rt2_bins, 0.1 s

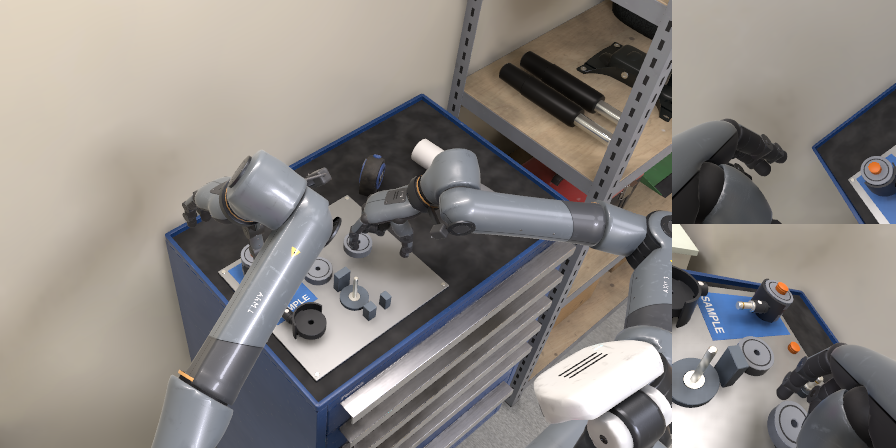R 573 -192 55, 0 0 -100, 83 56 0, 48, tips 17 2 124, 28 90 125, 6 44 75, -13 40 67. L 601 87 266, 0 0 -100, -100 0 0, 96, tips 17 13 122, 29 -106 123, 6 -107 125, -18 -107 121. Base. Camera -6 448 1100, 48 -44 -76, -64 -76 4

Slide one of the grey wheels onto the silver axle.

0 133 129 128 128 128 140 126 128 128 128 128 128 128 128 128 128 128 128 128 128 128 128 128 128 128 0 128 128 128 128 128 128 128 128 128 128 128 128 128 128 128
